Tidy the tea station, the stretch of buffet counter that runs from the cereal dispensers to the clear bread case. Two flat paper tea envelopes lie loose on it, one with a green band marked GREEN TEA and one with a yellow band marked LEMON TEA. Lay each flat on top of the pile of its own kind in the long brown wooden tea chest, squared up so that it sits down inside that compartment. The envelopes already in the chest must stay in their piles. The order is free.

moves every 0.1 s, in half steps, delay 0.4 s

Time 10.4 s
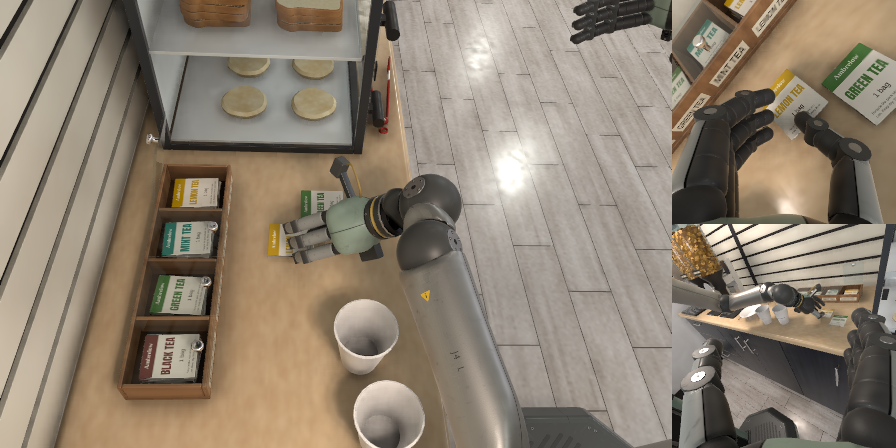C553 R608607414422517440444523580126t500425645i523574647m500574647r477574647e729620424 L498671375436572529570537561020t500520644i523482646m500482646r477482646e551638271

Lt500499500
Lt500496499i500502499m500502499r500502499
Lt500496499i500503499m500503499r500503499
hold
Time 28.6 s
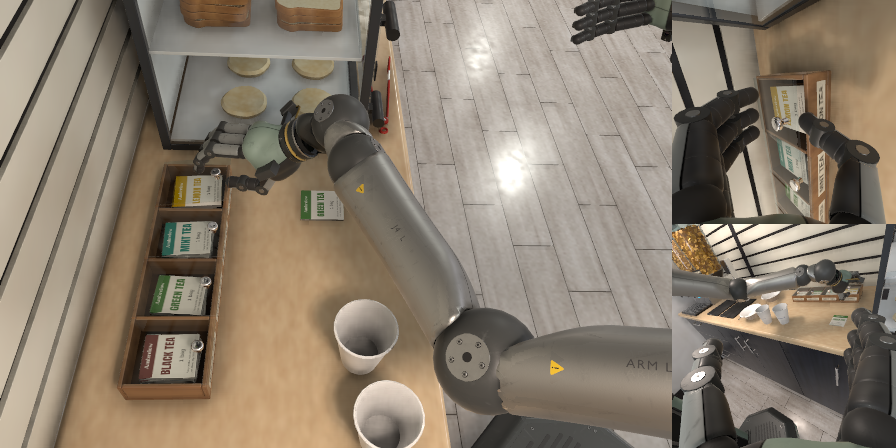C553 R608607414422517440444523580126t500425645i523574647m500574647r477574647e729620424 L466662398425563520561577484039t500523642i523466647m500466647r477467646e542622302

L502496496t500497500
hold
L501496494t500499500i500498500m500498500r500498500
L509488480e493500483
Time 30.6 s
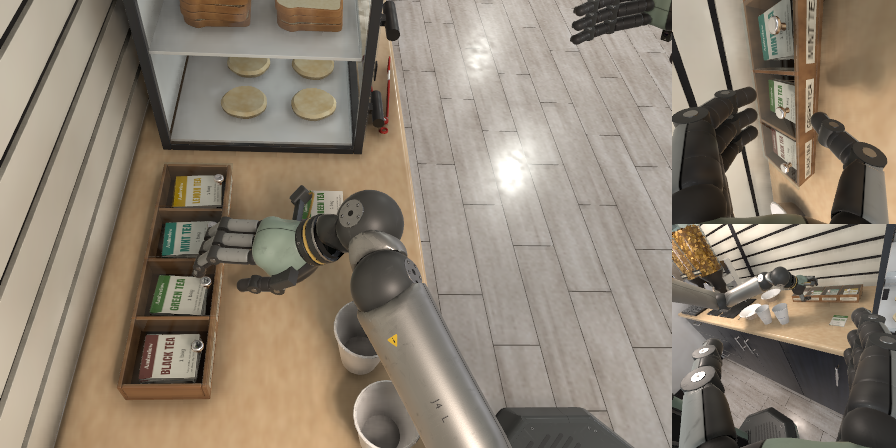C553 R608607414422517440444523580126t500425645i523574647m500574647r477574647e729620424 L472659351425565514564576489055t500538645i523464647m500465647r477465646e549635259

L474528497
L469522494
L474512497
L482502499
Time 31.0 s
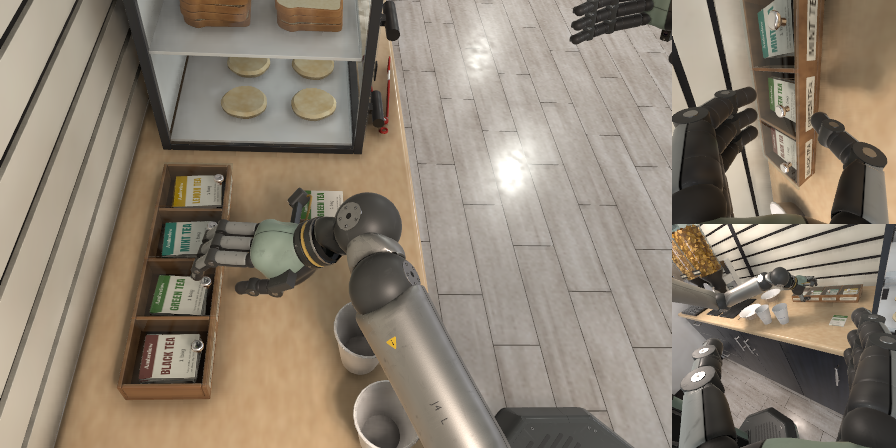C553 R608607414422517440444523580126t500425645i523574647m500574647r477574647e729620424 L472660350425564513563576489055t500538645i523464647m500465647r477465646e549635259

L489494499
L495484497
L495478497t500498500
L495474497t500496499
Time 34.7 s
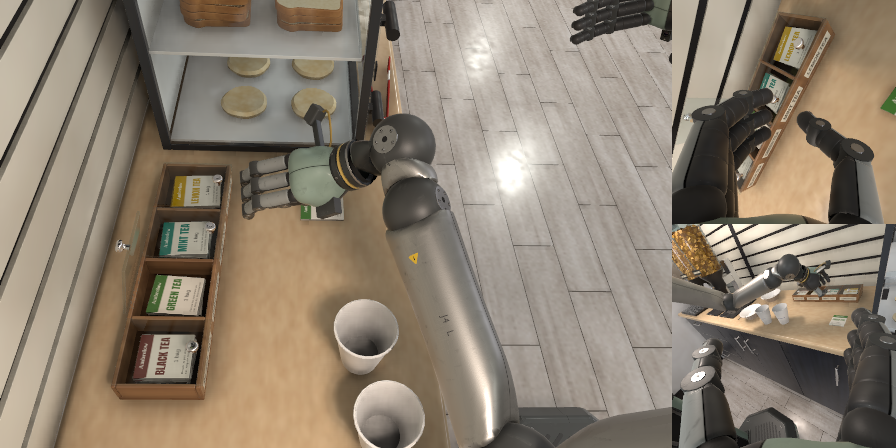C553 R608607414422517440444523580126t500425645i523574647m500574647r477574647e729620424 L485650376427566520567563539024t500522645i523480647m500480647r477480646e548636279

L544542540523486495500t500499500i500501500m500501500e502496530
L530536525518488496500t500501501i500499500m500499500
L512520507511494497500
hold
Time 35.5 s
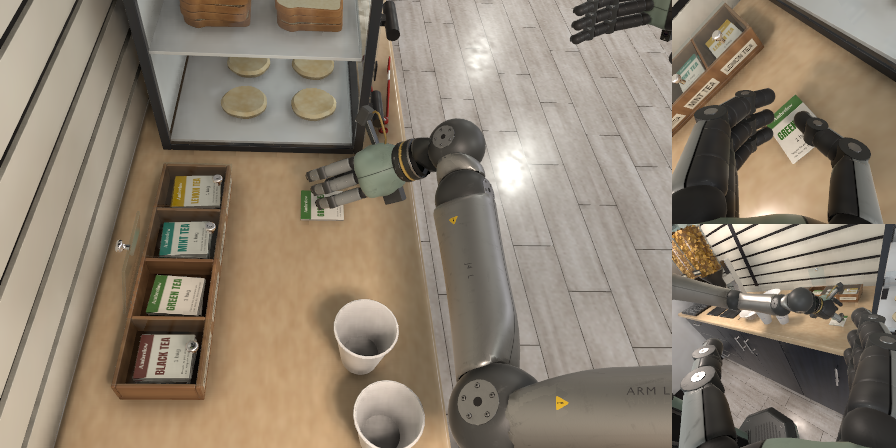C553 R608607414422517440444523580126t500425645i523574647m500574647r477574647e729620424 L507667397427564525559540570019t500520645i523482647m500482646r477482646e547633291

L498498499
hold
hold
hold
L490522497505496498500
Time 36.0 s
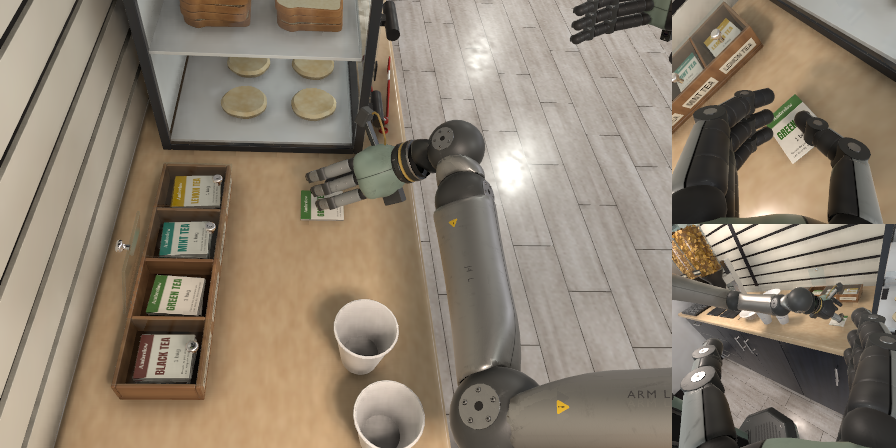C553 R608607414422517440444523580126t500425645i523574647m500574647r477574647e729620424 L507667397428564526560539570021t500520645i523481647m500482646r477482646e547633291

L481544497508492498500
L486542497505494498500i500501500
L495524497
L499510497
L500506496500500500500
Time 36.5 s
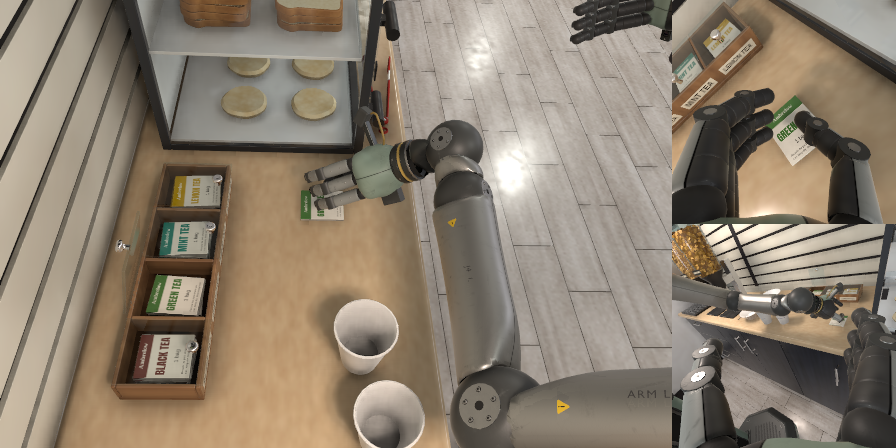C553 R608607414422517440444523580126t500425645i523574647m500574647r477574647e729620424 L506669397428564526559538571021t500520645i523481647m500482646r477482646e548633291

hold
hold
L515504494498504499500
L530502496498510499500t500502501r500501501
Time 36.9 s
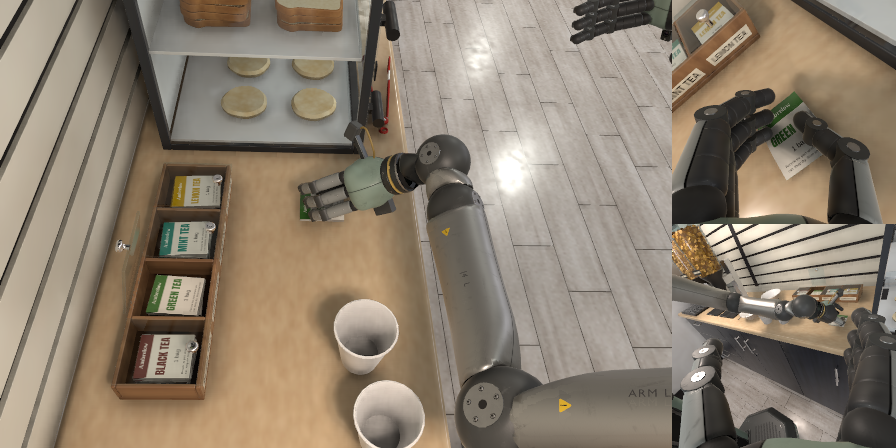C553 R609607414422517440444523580126t500425645i523574647m500574647r477574647e729620424 L504674397428564526557535574019t500519645i523482647m500482646r477482646e549634292

L546502495500516500500t500503501
L554502497500518500500r500503500
L557502497500520500500t500504501r500504499
L557502499500520500500r500504499
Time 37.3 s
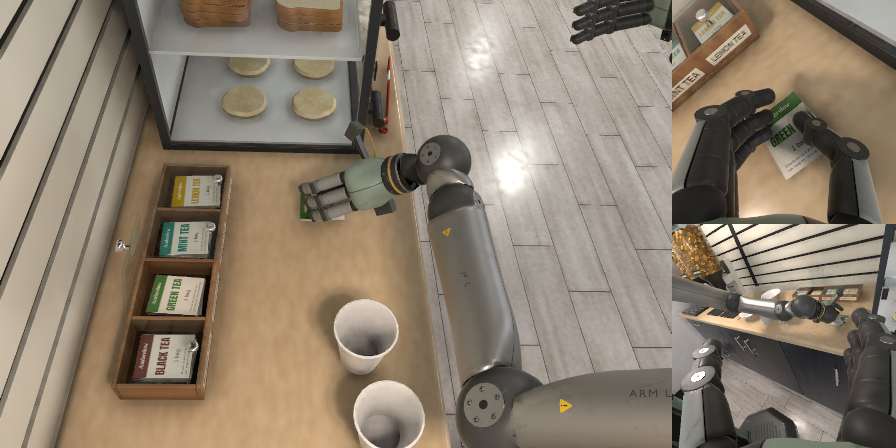C553 R608607414422517440444523580126t500425645i523574647m500574647r477574647e729620424 L504674397428564526557535574019t500518645i523482647m500482646r477481646e549635291

L560502499500520500500r500504499
L560502499500520500500
L558502498499520497500t500504501
L556504498499520497500r500503499
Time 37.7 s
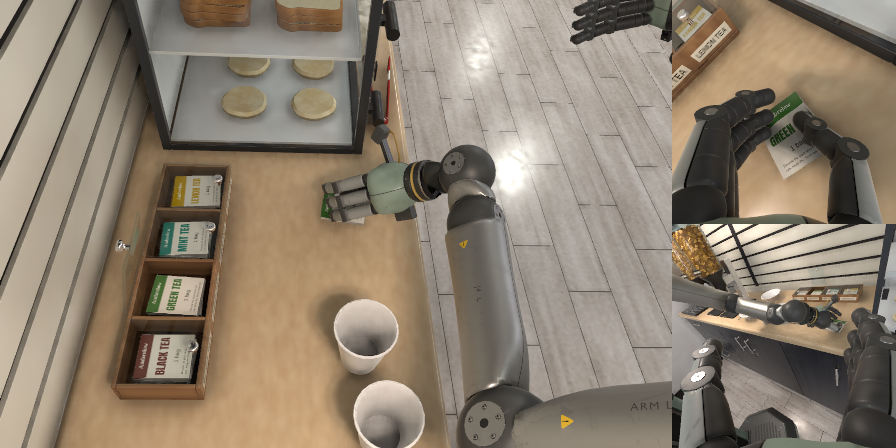C553 R608607414422517440444523580126t500425645i523574647m500574647r477574647e729620424 L513674397431564534565535567019t500518645i523482647m500482646r477480647e549636286

L547504498500516500500
L536504497500512500500
L522504498
hold
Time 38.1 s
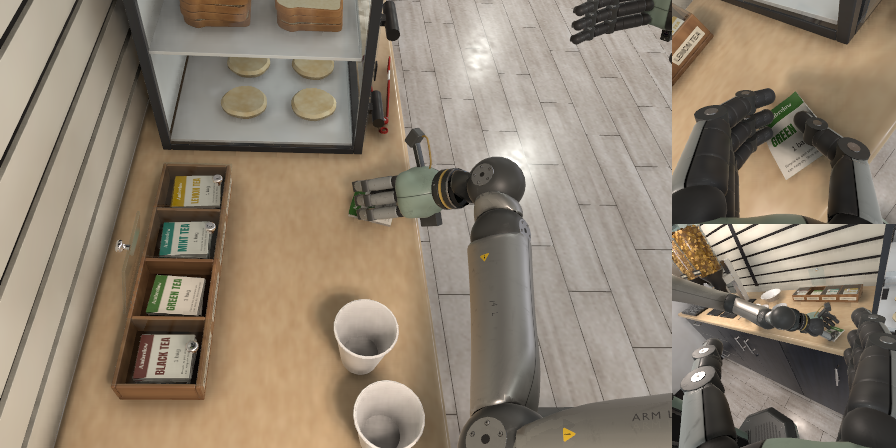C553 R608607414422517440444523580126t500425645i523574647m500574647r477574647e729620424 L527674398437564544575535556020t500519645i523482647m500482646r477482647e549636282

hold
hold
L517502498
L529500497
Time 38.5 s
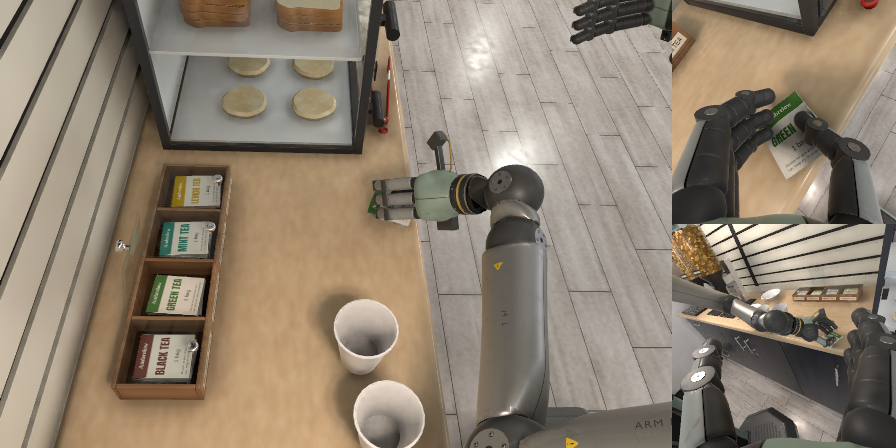C553 R608607414422517440444523580126t500425645i523574647m500574647r477574647e729620424 L534674398441564550580535549020t500520645i523482647m500482646r477482647e549637280

L533500498
L529498497
L517490498
L509478496499500502500t500505501i500498500m500498500r500499500
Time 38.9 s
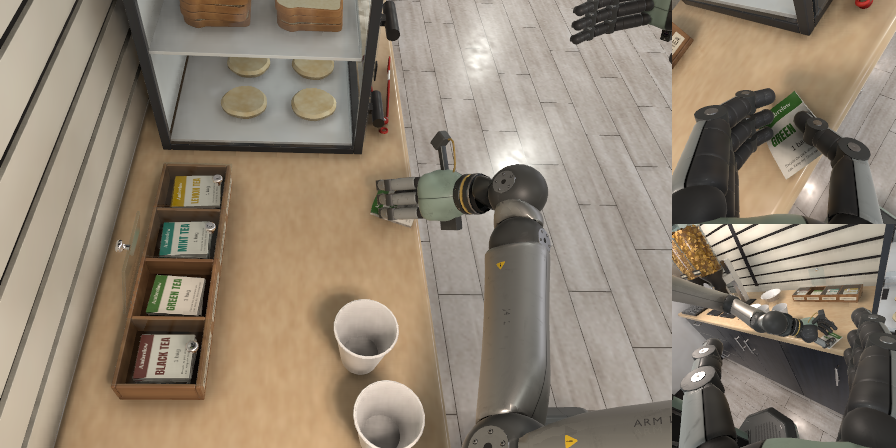C553 R608607414422517440444523580126t500425645i523574647m500574647r477574647e729620424 L536674398442564550580535549020t500520645i523482647m500482646r477482647e549637281

L507476495492508507500t500506500i500495500m500495500r500494500
L509478491483518514500t500503499i500495500m500496500r500493500
L515482490479522518500t500501499
L517486489477524517500
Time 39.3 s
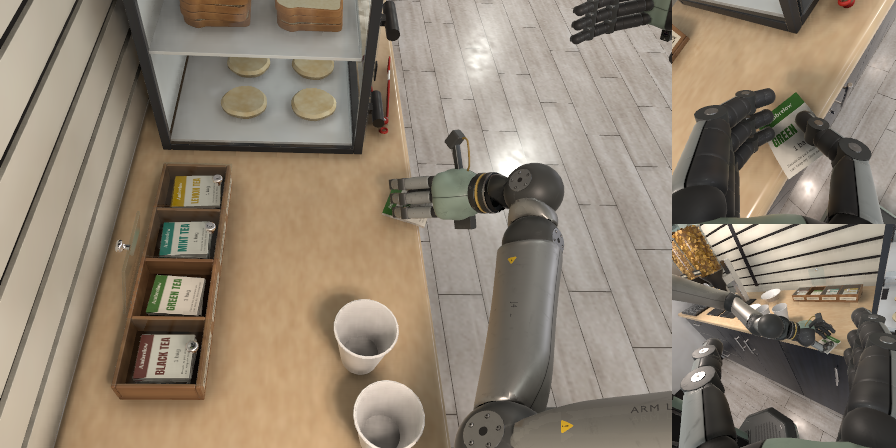C553 R608607414422517440444523580126t500425645i523574647m500574647r477574647e729620424 L541673398442564550580535549022t500522645i523482647m500482646r477484646e548635283

L519490490477524517500
L520496488476524519500
L522498489478524520500
L522502489477524517500
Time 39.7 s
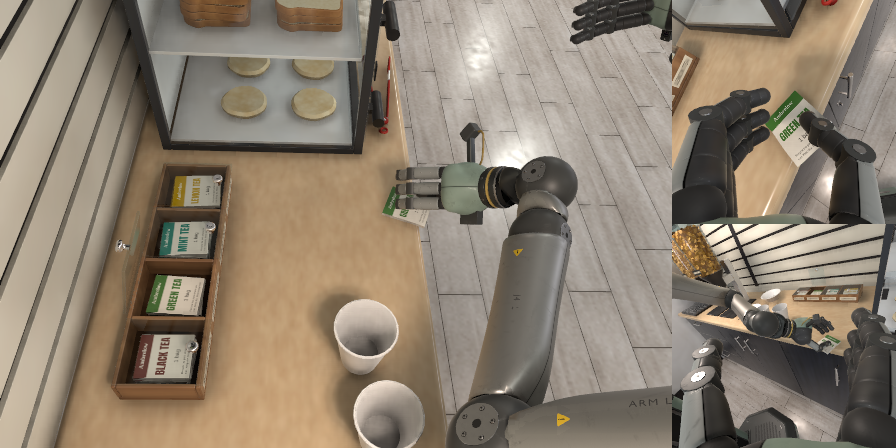C553 R608607414422517440444523580126t500425645i523574647m500574647r477574647e729620424 L543669397441564549581549533030t500525645i523477647m500477646r477478646e545632284

L521506491477524517500
L521510491477524517500
L518510492479524518500
L517514493477524517500
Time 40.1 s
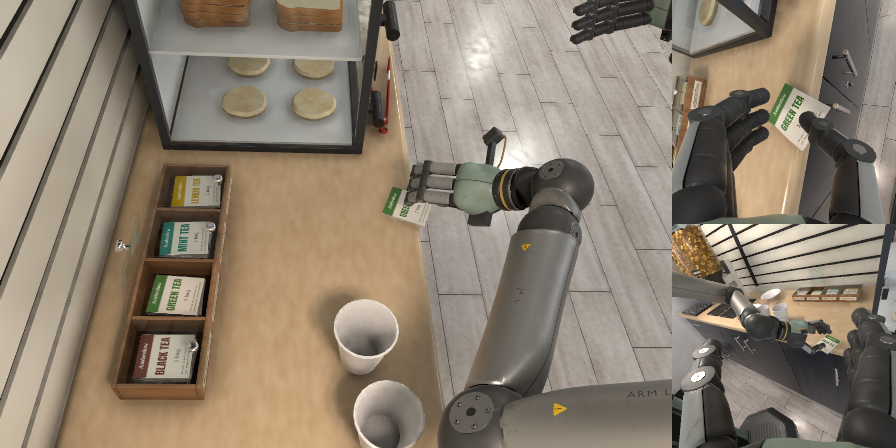C553 R608607414422517440444523580126t500425645i523574647m500574647r477574647e729620424 L548668395441564549576564509030t500525645i523477647m500477646r477477646e542629285

L514516496477524517500
L514518496477524517500
L505514498482520515500
L501512498487516511500
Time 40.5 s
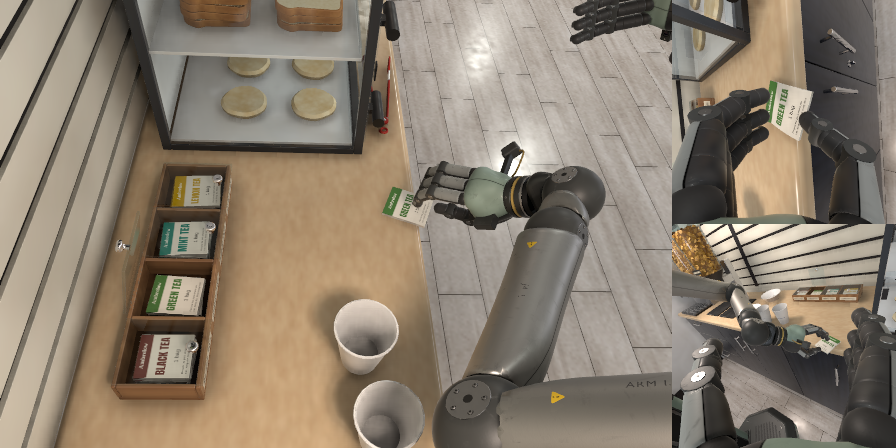C553 R608607414422517440444523580126t500425645i523574647m500574647r477574647e729620424 L552670393441564549568573487030t500525645i523477647m500477646r477477646e541627286

L499506497492510507500
hold
hold
hold
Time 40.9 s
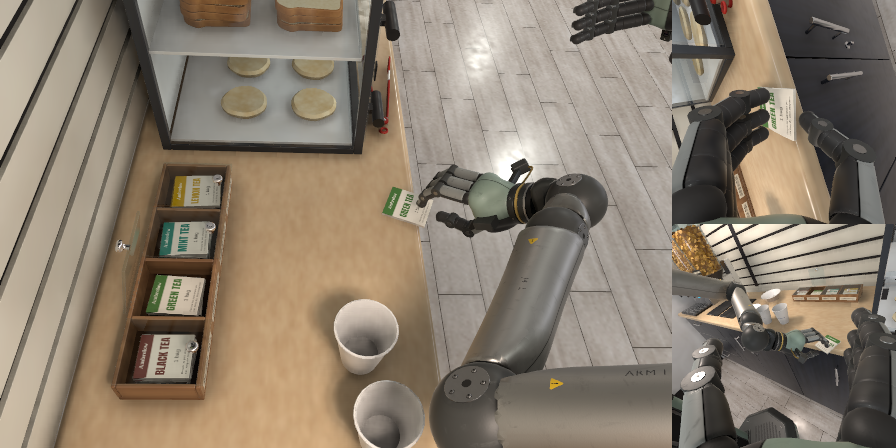C553 R608607414422517440444523580126t500425645i523574647m500574647r477574647e729620424 L554674393441564549553577465030t500525645i523477647m500477646r477477646e540625289

L498512499500494500500
L494524503498492499500
L485518510499494497500
L478506515t500499500i500502500m500501500r500501500
L480500512t500496500i500505500m500505500r500504500
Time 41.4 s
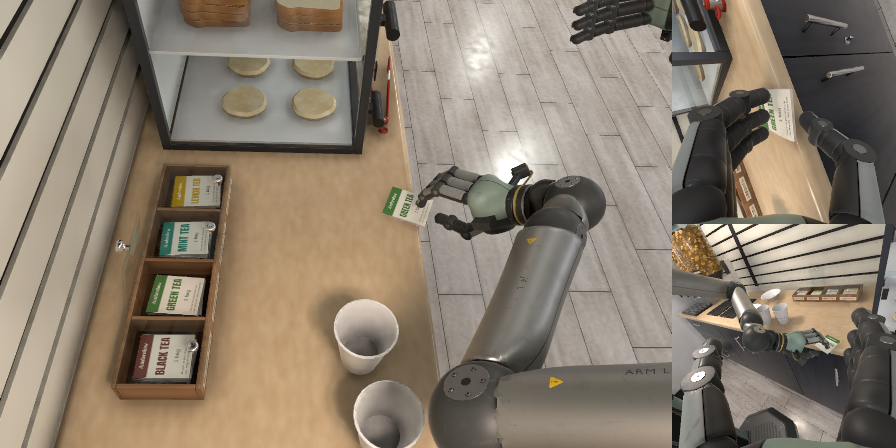C553 R608607414422517440444523580126t500425645i523574647m500574647r477574647e729620424 L554675393441564549549577459030t500525645i523477647m500477646r477477646e540625289

L487496507
L495496502t500498500i500501500m500501500r500501500
L498498499t500497500i500502500m500501500r500501500
Lt500499500i500501500
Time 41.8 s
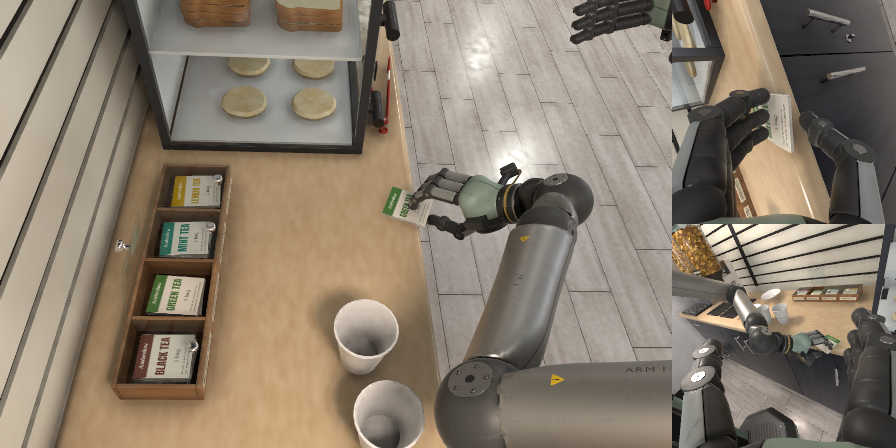C553 R608607414422517440444523580126t500425645i523574647m500574647r477574647e729620424 L551678395439565546552576461030t500525645i523477647m500477646r477477646e542627290

Lt500496500i500504500m500505500r500504500
Lt500496500i500505500
Lt500496500i500505500m500505500r500504500
Lt500496500i500505500m500505500r500504500
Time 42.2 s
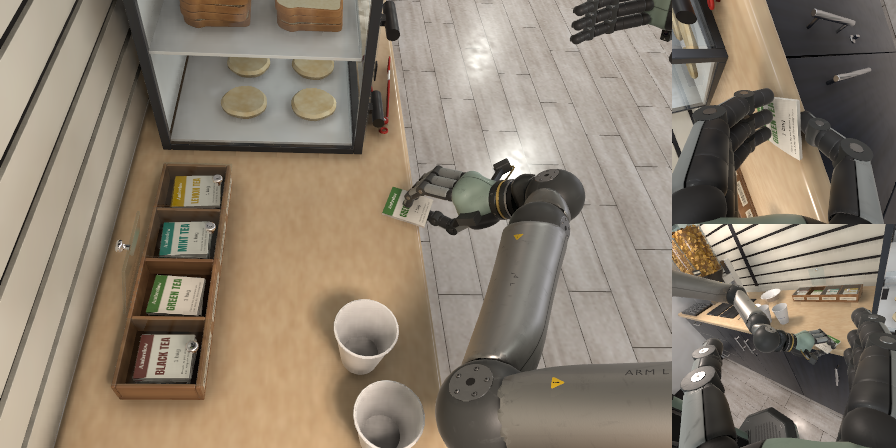C553 R608607414422517440444523580126t500425645i523574647m500574647r477574647e729620424 L549678397439565546552576461023t500522645i523481647m500481646r477480646e543628290

Lt500496500i500505500m500505500r500504500
Lt500496500i500505500m500505500r500504500
Lt500496500i500505500m500505500r500504500
Lt500496500i500505500m500505500r500504500
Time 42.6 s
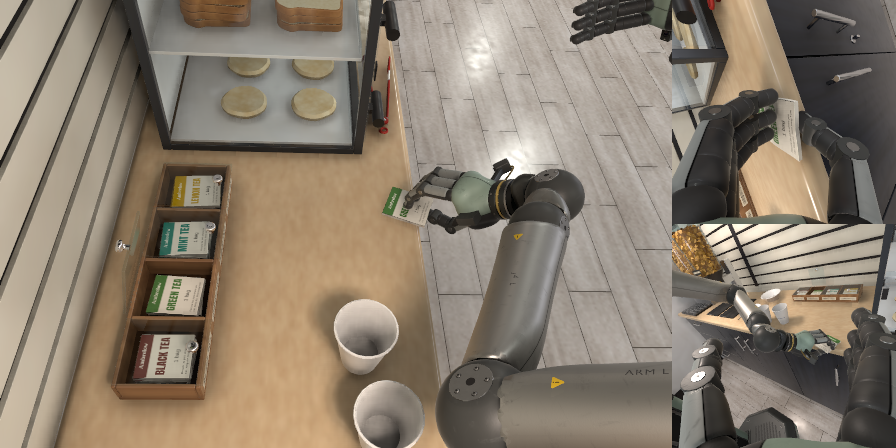C553 R608607414422517440444523580126t500425645i523574647m500574647r477574647e729620424 L549678397440565546552576461015t500518645i523485647m500485646r477483646e543627290

Lt500496500i500506500m500505500r500504500
Lt500496500i500506499m500506499r500504500
Lt500495500i500506499m500507499r500504500
Lt500495500i500504500m500503499r500505500
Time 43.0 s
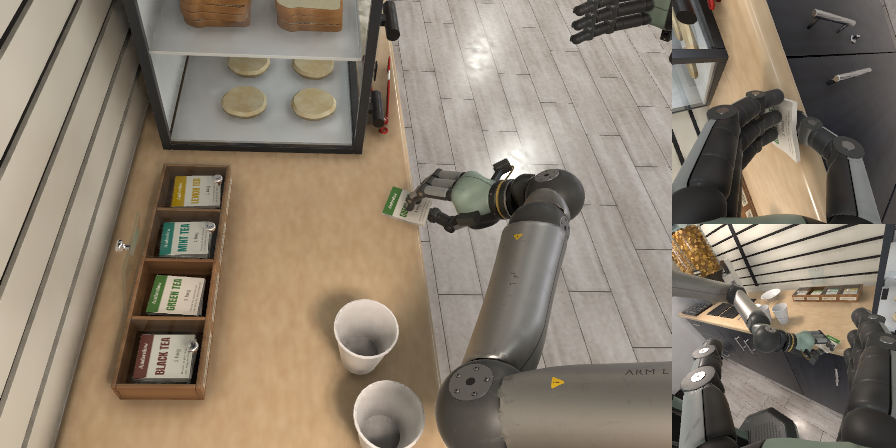C553 R608607414422517440444523580126t500425645i523574647m500574647r477574647e729620424 L549678397440565546552576461005t500513645i523491647m500491647r477488646e543627290

Lt500496499r500505500
Lt500499499r500506500
Lt500497498m500504498r500504499
Lt500494498i500502499m500506498r500503498
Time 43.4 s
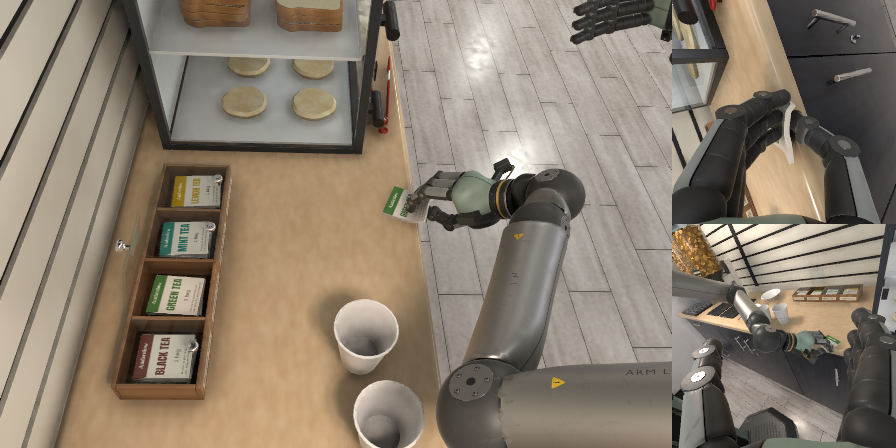C553 R608607414422517440444523580126t500425645i523574647m500574647r477574647e729620424 L549678397439565546552576461001t500511645i523498646m500492648r477492647e542627290

Lt500491496i500503498m500507497r500504497
Lt500492497r500504498
hold
hold
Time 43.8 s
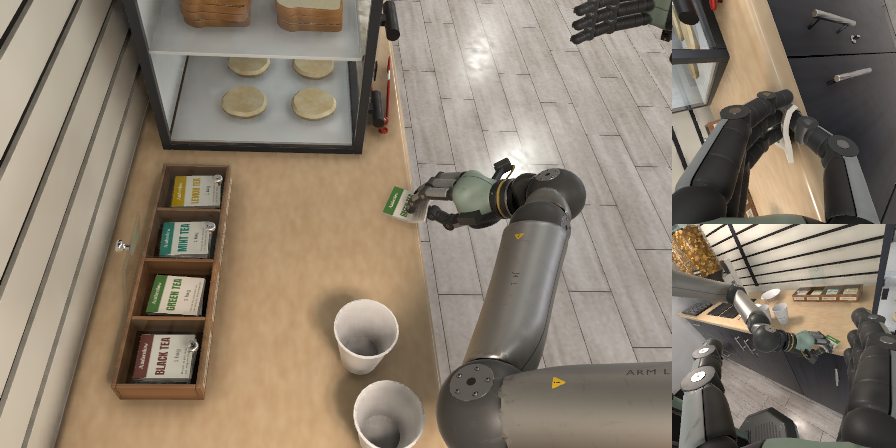C553 R608607414422517440444523580126t500425645i523574647m500574647r477574647e729620424 L549677397439565546552576461001t500511646i523500647m500492648r477494648e543627290

hold
L501490498
L502476496
L499456497
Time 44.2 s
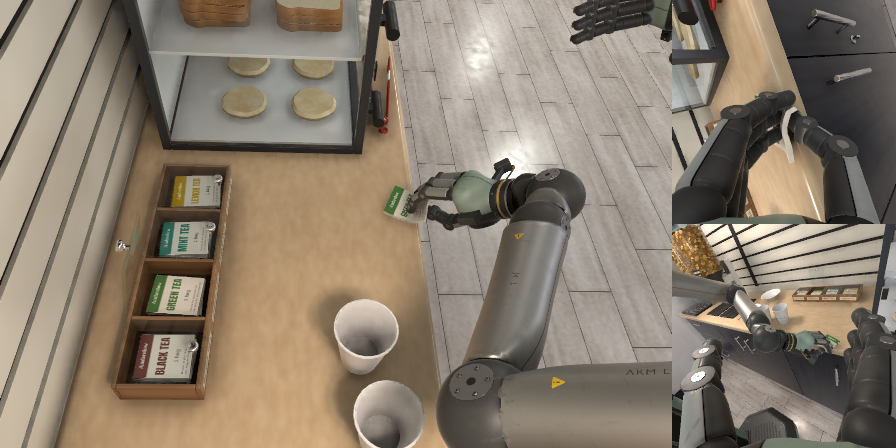C553 R608607414422517440444523580126t500425645i523574647m500574647r477574647e729620424 L549678397439565546552576461001t500510645i523502645m500492648r477494647e543627290

L495440497
L481420492500494500500t500494498m500506498
L463410484500488500500
L442416473499486502500e525530484
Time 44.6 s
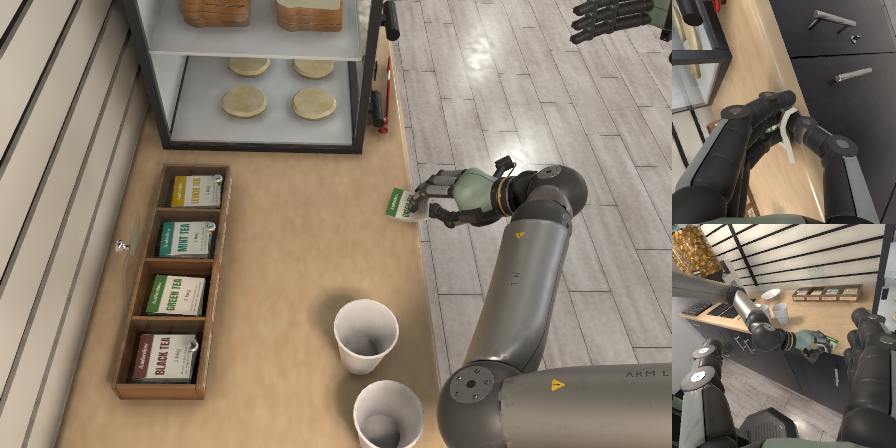C553 R608607414422517440444523580126t500425645i523574647m500574647r477574647e729620424 L549675397440565546552576461001t500510645i523502645m500491648r477497646e543628290

L426430464499486502500t500493497m500507497
L415448456502488501500t500492497i500501500m500508497
L409458450502488501500t500491496r500501499
L408470447499486502500m500509497
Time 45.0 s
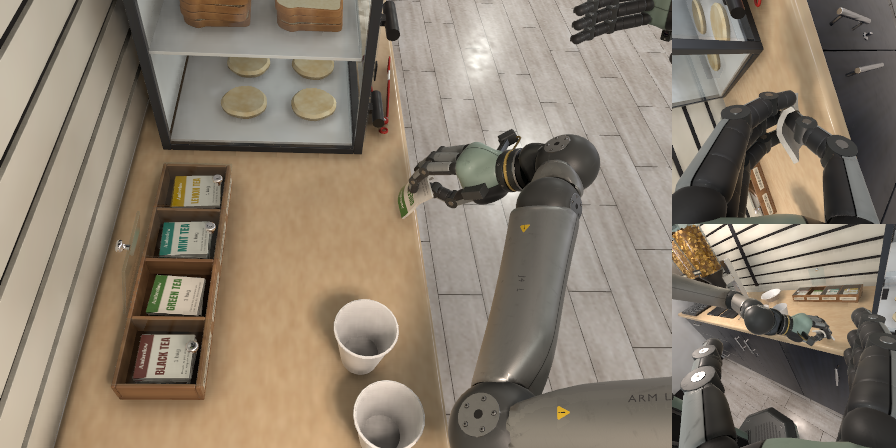C553 R608607414422517440444523580126t500425645i523574647m500574647r477574647e729620424 L546662396438565544553576462001t500510646i523502645m500491648r477498646e547634287

L407478449499486502500t500493497m500507497
L407486449502488501500t500494498i500499501m500507498r500499501
L404490446502486501500t500495498
L406494447499486502500t500494497i500499500
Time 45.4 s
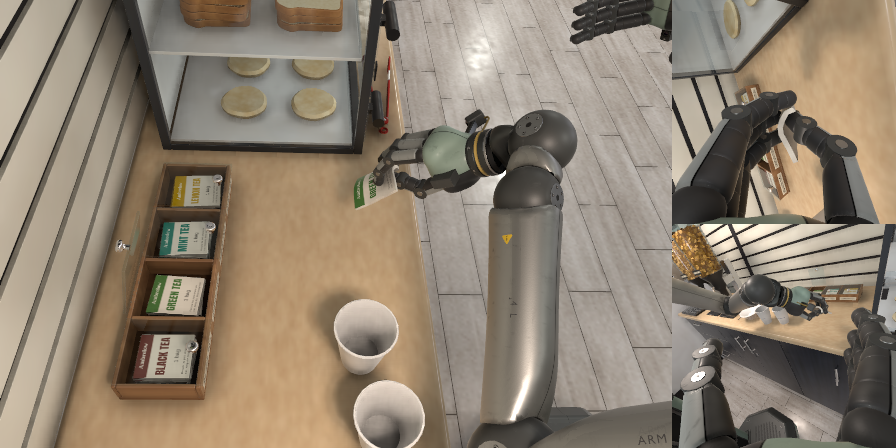C553 R608607414422517440444523580126t500425645i523574647m500574647r477574647e729620424 L527648387434565538557576468001t500509646i523503645m500491648r477498645e551639280

L404498446499488502500t500495498
L404504446500488500500
L406506447502488501500t500494498
L406510447501486503500t500493497i500501500m500508497
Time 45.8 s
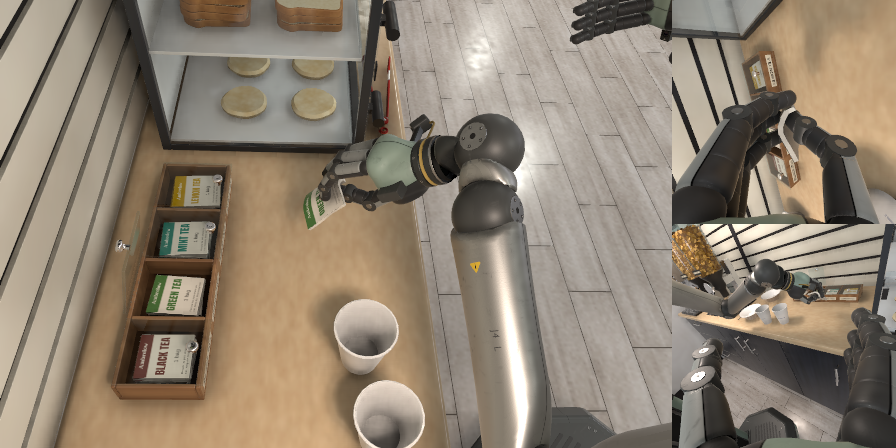C553 R608607414422517440444523580126t500425645i523574647m500574647r477574647e729620424 L506645376431565531560576474001t500509646i523502646m500491648r477498646e554641274

L405514448499486502500t500494497m500507497
L406516451500486500500e478480495
L409520455500488500500
L423520465502488501500t500493497m500508497
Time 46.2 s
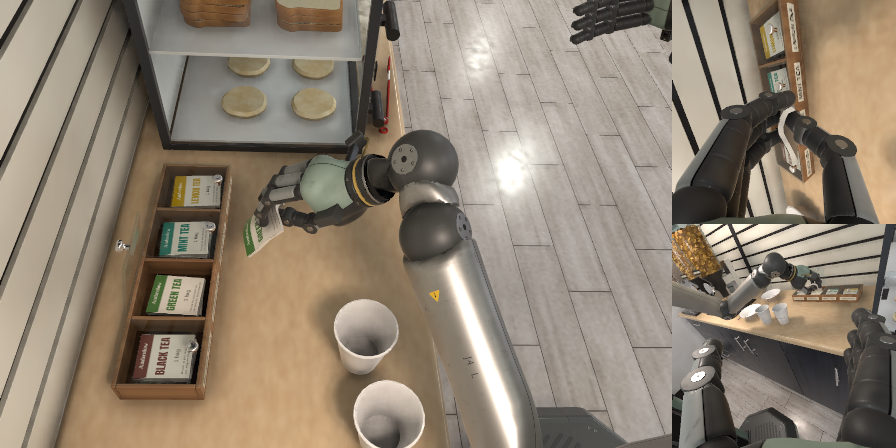C553 R608607414422517440444523580126t500425645i523574647m500574647r477574647e729620424 L485645365428565524562576479001t500509646i523502645m500491648r477497646e555642271

L443520478502490501500r500501499
L474512490t500492496m500509497r500502499
Lt500492497r500501500
L504498497t500493497m500508497
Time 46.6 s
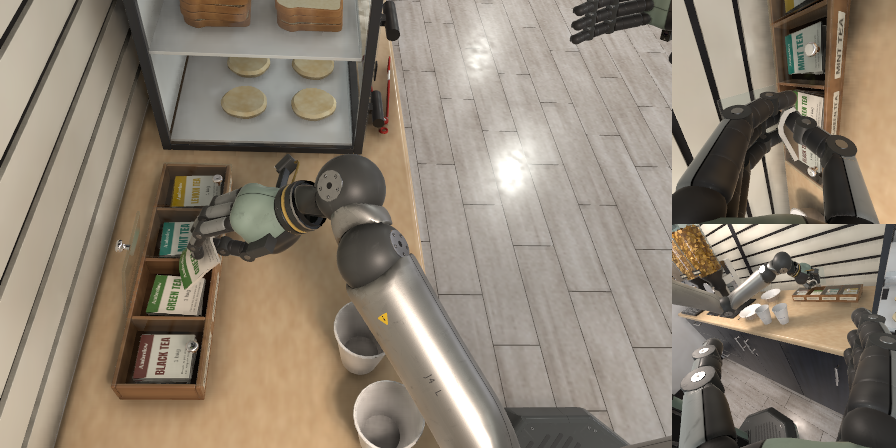C553 R608607414422517440444523580126t500425645i523574647m500574647r477574647e729620424 L464650355426565517563576485001t500509645i523503646m500491648r477497646e551638270

Lt500495498i500499500m500507497r500499500
Lr500499500
hold
hold
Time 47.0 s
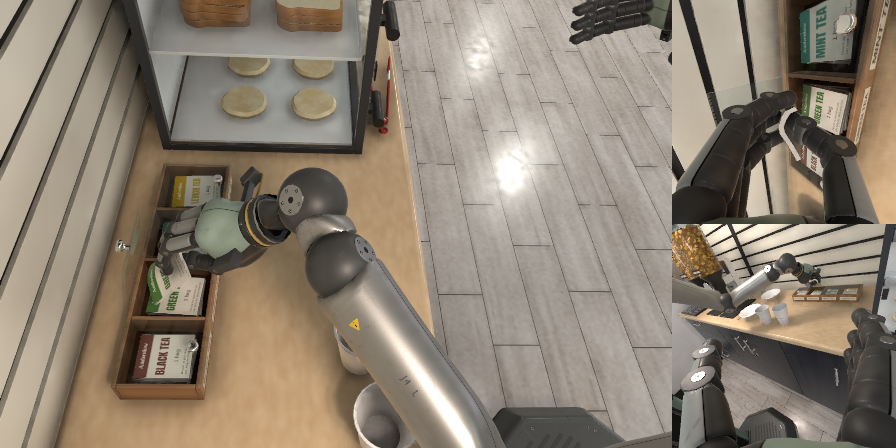C553 R608607414422517440444523580126t500425645i523574647m500574647r477574647e729620424 L456653352425565514564576489001t500509645i523503646m500491648r477498645e548636270

hold
hold
hold
hold
